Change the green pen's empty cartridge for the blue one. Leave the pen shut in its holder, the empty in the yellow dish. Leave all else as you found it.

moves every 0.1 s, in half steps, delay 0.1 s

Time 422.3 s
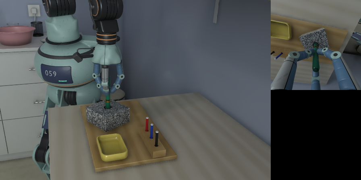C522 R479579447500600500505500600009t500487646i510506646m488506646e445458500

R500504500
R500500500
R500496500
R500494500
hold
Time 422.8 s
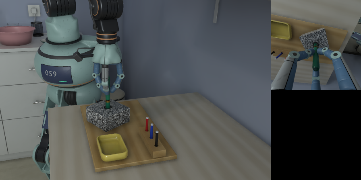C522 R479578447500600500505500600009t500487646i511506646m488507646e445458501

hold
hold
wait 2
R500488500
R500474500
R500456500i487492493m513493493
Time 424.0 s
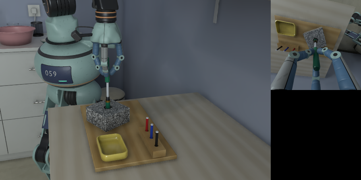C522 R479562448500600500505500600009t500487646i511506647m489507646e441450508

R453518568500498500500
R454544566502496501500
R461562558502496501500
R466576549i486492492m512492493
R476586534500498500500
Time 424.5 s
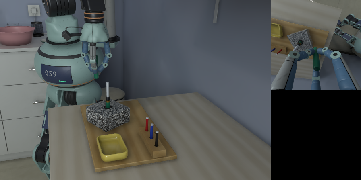C522 R468568465500600500502500600009t500487646i511506647m489507646e435444515

R488592519
R497588507500498500500
R499578502
R499556502
R499536502
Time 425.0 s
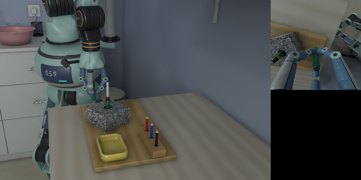C522 R465592470500600500501500600009t500487646i511506647m488506646e441454503

R500522500t500508497i489493493m511494494
R498518499t500505498i493495496m507496497
R498510499t500502499i498498499m502499499
R500502500500498500500t500500499i501501500m499501500
Rt500497500i503502500m498502500
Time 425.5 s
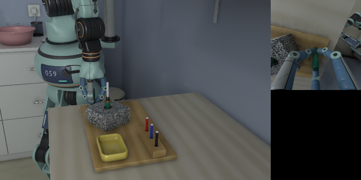C522 R464598470500600500501500600011t500487646i511506647m487507646e443458499

Rt500495500i504502500m496502500
Rt500491500i509505500m493504500
Rt500494500i507504500m495503500
Ri504503500
hold
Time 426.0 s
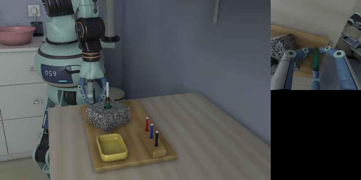C522 R464598470500600500500500600027t500478646i519511647m481510646e443458499

R500490500
R500476500t500499500
R500452500
R500430500
R501414498
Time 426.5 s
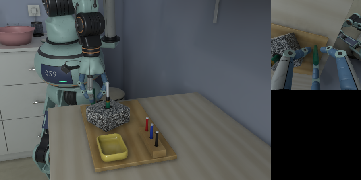C522 R464593470500600500500500600029t500477646i520512647m480511646e441454503

R504406495t500504500i496498500m504498500
R513408482
R524418466502498501500t500502500i499499500m501500500
R536442445502496501500t500503499i495497498m505498498
R546468430500492500500t500499500i499499500m501500500
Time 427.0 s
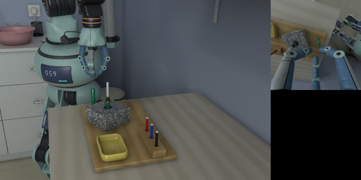C522 R467569466500600500499500600023t500480646i517510647m483510646e435444516

R549492427500492500500t500503499i495497498m505497498
R546504436500494500500t500507498i491495496m508495496
R532506454t500510496i488493493m512493494
R519504473498498499500t500498501i505502502m496502502
R509502488t500494503
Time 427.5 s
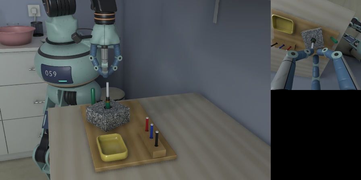C522 R478565449500600501494499600004t500487644i507504642m492505642e442451507

Ri508505504m492505504
hold
hold
hold
R498508499
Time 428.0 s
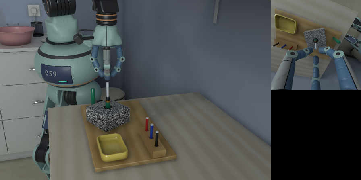C522 R480565448500600500493500600020t500482647i515509646m484509646e442452506

R498520499
R500534500
R500544500
R500538500
R500526500t500505500i496498500m504498500
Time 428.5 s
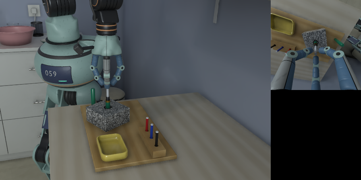C522 R479573448500600500493500600020t500482647i516509646m484509646e444455503

hold
R500504500500498500500t500505500i496498500m504497500
Rt500505500i496498500m504497500
Rt500505500i496498500m504497500
Rt500505500i496497500m504498500
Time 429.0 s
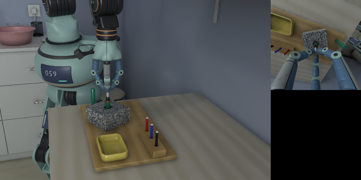C522 R479576448500600500492500600008t500489647i511506647m489506647e445456502

Rt500506500i496497500m505498500
Rt500503498i496498498m504498498
R504498501t500508495i490494493m510494493
R507498503t500512492i484491489m516490489
R502498507t500513493i484491489m516491489
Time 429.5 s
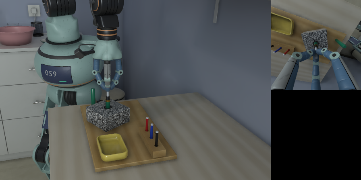C522 R480575448500600500492500600002t500492647i508505646m492505647e445456502

R494498511t500512493
R487498501
R486498491
R497498486
R509500486
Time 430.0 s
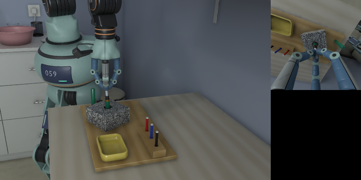C522 R478575447500600500492500600002t500492646i508505646m492504646e444455502

R516500497
R515498510
R503498516
R490498515
R484498503
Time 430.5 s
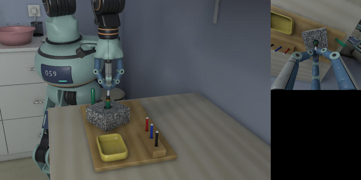C522 R480575448500600500492500600001t500492646i508505646m492504646e445456502

R485500490
R497500484
R509500486
R516500497
R515498510
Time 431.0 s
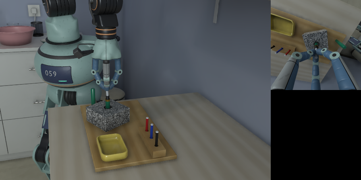C522 R480575446500600500492500600001t500492646i508505646m492504646e444456501

R503498516
R490498515
R484498503t500509495i487493492m514494492
R485500490t500510494i486493491m515493491
R497500484t500512494i485492490m517492490
